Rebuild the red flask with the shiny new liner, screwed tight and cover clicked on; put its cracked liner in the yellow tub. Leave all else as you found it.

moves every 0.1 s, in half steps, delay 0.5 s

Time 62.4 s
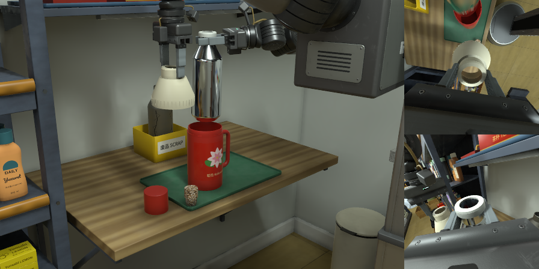C519 R497535562402507484484500599042e604543626 L483553527500600501562500422058e466460472

R502548497
R502574497
R503584499
R503596499e528558470
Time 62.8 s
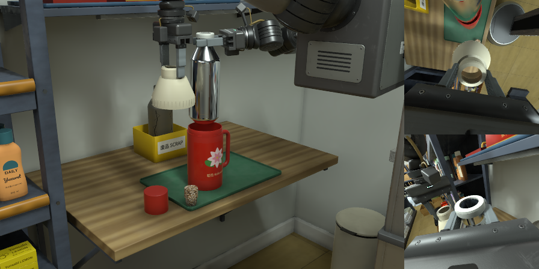C519 R496536560402507481481500598042e603542626 L483553527500600501562500422058e465460472

R503602499e526552471
R503604499e524548470
R501602498e520544470
R500594500
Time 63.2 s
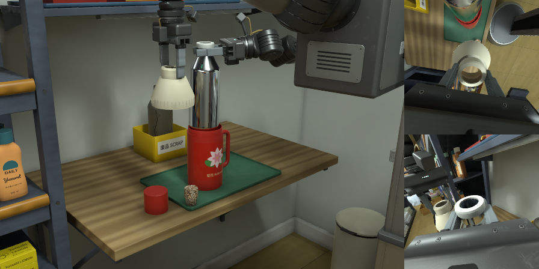C519 R496545559402507481481500598042e606550623 L482553527500600501562500422058e465460472

R502578501
R503544499
R503514499
hold
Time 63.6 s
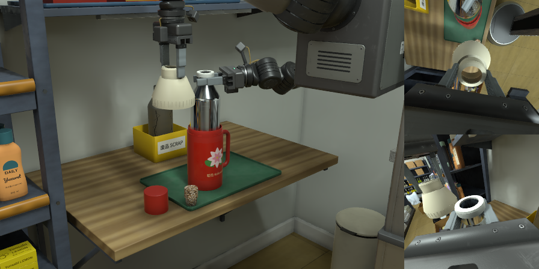C519 R496566559402506481481500598042e611562616 L483553527500600501562500422058e465460472

hold
hold
hold
R500502500
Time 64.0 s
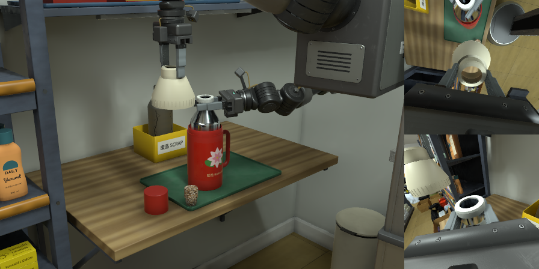C519 R497582559402507481481500598042e614569611 L483553527500600501562500422058e466460472

R500506500
R500506500
R500506500
R500506500
hold
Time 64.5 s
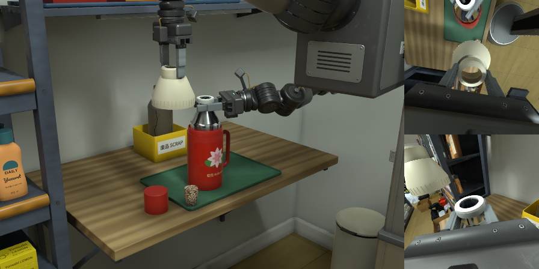C519 R497582559402507481481500598042e614569611 L483553527500600501562500422058e466460472

hold
R501502498500500500518
hold
hold
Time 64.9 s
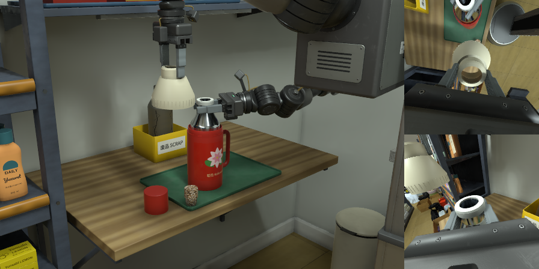C519 R496584559402507481481500598042e614570610 L483553527500600501562500422058e466460472

R502500501
R505500503
R525498505
R550496510
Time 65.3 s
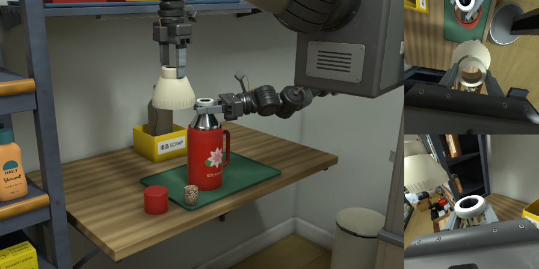C519 R496585559402507481481500598050e614570610 L483553527500600501562500422058e466460472

R575494513e564488525
R592496516501502498500
R593506518501510494500
R582520517501520487500
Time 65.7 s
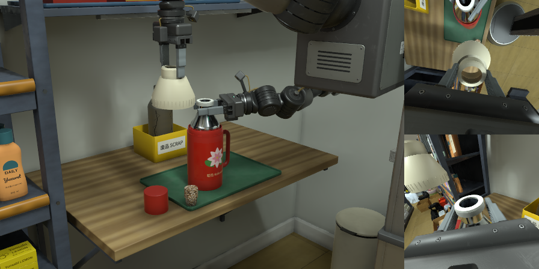C519 R497585559402507481481500598060e615570610 L483553527500600501562500422058e466460472

R559528513501526482500
R541534509502528480500
R530536508502530480500
R527538506500530479500e507550439
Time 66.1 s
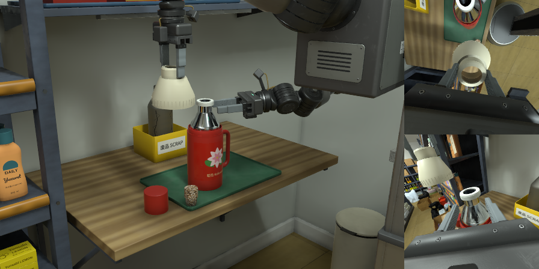C519 R516584563402509484484500599060e632568615 L483553527500600501562500422058e465460472

R526540508497530480500e502552432
R523542508496530479500e499552426
R522546510494530478500e494548421
R516550512495530476478e489542422
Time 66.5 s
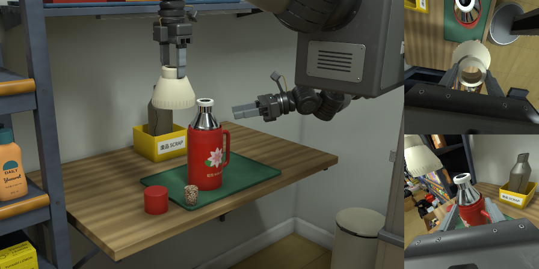C519 R526590565402521501501500600060e639573610 L483553527500600501562500422058e465460472

R509562517493526475500e480532438
R499572522491522474500e473520462
R484570528491514479500e471504495
R476558526493506484500e473490519
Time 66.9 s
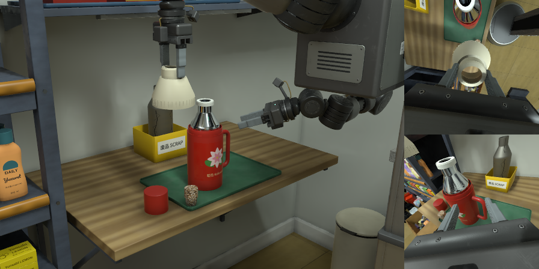C519 R531599567409536520522500598060e641583597 L483553527500600501562500422058e466460472

R485534519496502491500
R496512507
hold
hold
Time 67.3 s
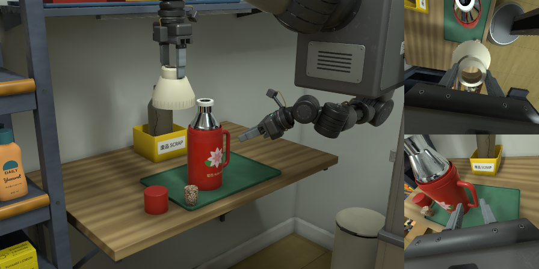C519 R532612571421552533538500592038e637589585 L483553527500600501562501422058e466460472

hold
hold
hold
R499498502
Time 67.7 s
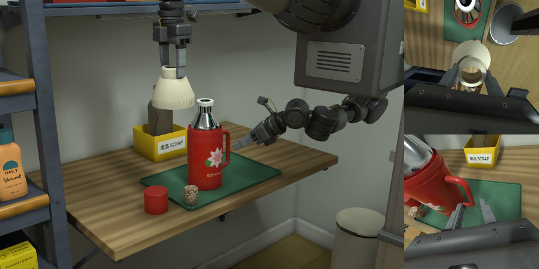C519 R529618574425557533540500592038e634588588 L483553527500600501562500422058e466460472

hold
hold
hold
hold
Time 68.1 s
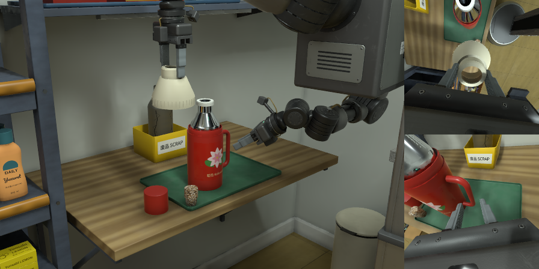C519 R529618574425557533540500592038e634588588 L483553527500600501562500422058e466460472

R475520511 L515498522500480500500
R450542522 L529498546500458500500
R440550528 L540498567500440500500
R447544525498500499462 L548498578501430498500
R466526515 L552496582501426498500e537504581
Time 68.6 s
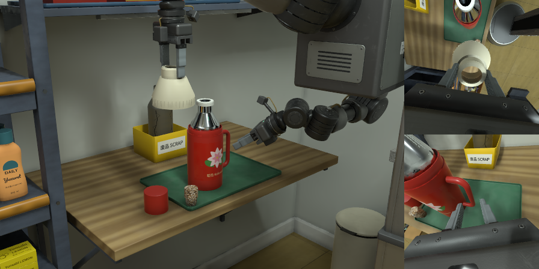C519 R529618574425557533540500592038e634588588 L483553527500600501562500422058e466460472

L552496578501424498500e541504581
L553498576500424500500
L551508573500424500500
L536530557501432498500
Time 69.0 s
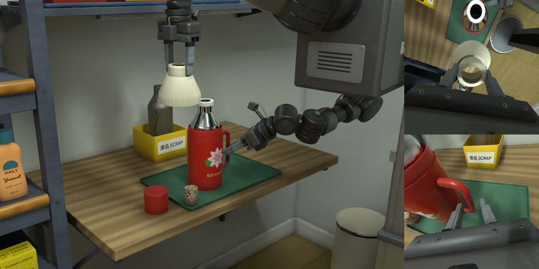C519 R521625578425557533540500592038e629587590 L488553535500600501580501441058e468461481

L520554537501442498500
L508568514501454498500
L502572501501462498500
L499566497500468500500e491548511
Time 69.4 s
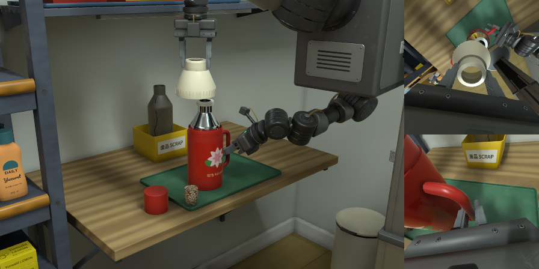C519 R517628580425557533540500592014e626587590 L499552552500600500600500492058e476463498

L501556498500474500500e495536509
L502534501500484500500
hold
hold
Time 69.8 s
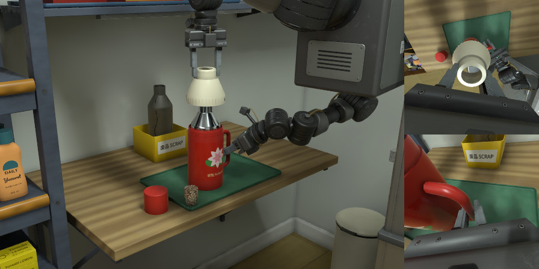C519 R517628580425557533540500592013e627587590 L504562561501600500594499535058e479473508

hold
hold
hold
L503498499
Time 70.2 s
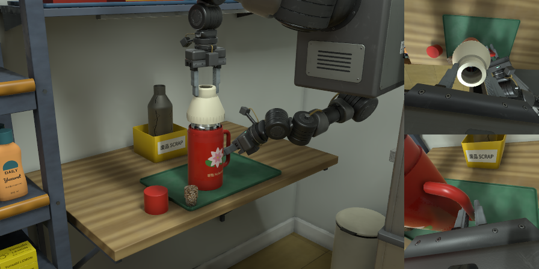C519 R517628580425557533540500592013e627587590 L504574561501600500585499552058e478481510

hold
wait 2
L500510500
L498520499499500502500
L499524497499504502500
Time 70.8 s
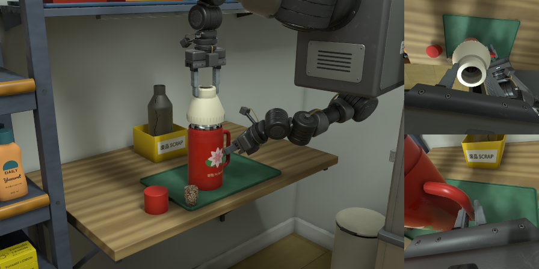C519 R517628580425557533540500592013e627587590 L504574561501600500585499552058e478481510

L498520499502510501500
L500516500502520501500
L501514498500532500500
L500512500500538500500
L500510500500536500500
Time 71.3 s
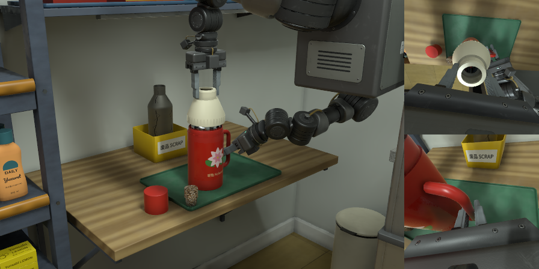C519 R517628580425557533540500592013e627587590 L504576561501600500585500552058e478483511

L500506500500526500500
L501502498500514500500
L500502500499506502500
hold
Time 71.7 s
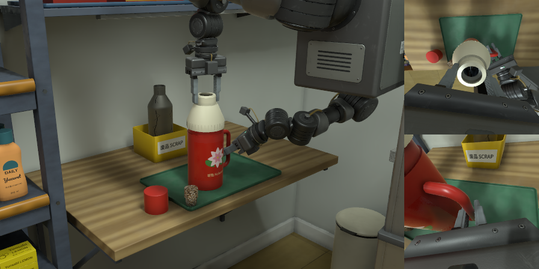C519 R517628580425557533540500592013e627587590 L504580561500600500592500540058e478485512

hold
R500500500
L500502500499506502500
L500502500499542502500e509486505
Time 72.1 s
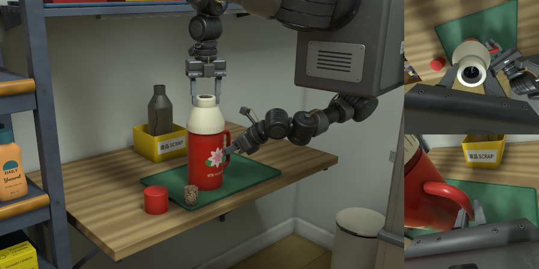C519 R517628579425557533540500592013e627587590 L504581561500600501598499521058e478485512

L500502500499582502500
L502502501499602502500
L502502501499606502500e517476510
L500502500501606503500
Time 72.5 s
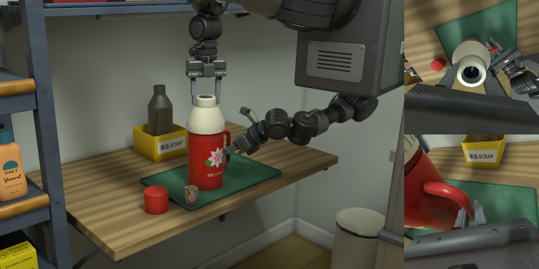C519 R517628579425557533540500592013e627587590 L504581561500600500598500520058e478485512

L500502500501606503500
L500502500501606503500e518476508
L499502502501604503500
L500502500501604503500
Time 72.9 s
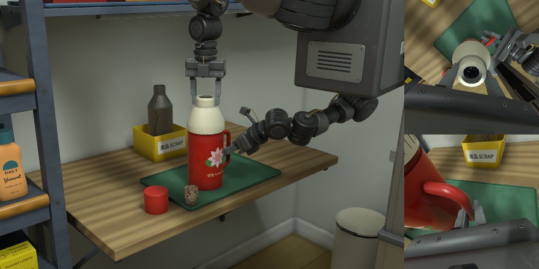C519 R517628579425557533540500592013e627587590 L504581561501600500596499471058e480482513

L502502501502606501500e507490504
L500502500503606502500
L499502502502606501500e498502499
L501502503502606501500
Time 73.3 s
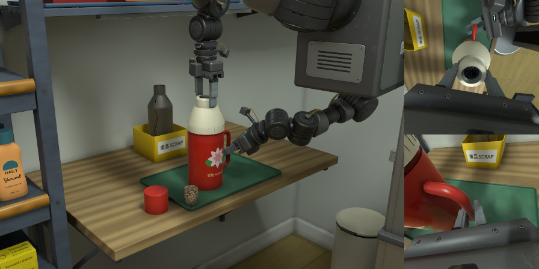C519 R517628579425557533540500592013e627587590 L504581561501600500549499413058e483477514

L501502503502606501500e497502498
L502502501504606500500
L500502500503604499500e493506496
L502500501503606499500
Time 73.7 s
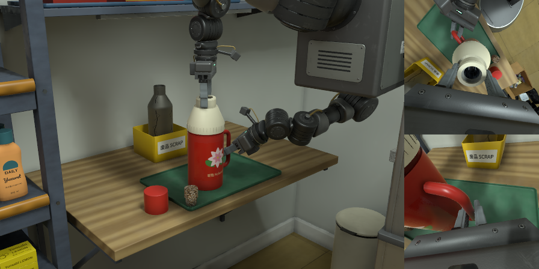C519 R517628579425557533540500592013e627587590 L504581561500600499474499403058e485473515

L501502503503604499500e493506496
L502500501501606498500e493506496
L502500501501604498500
L500500500501604498500e497502498
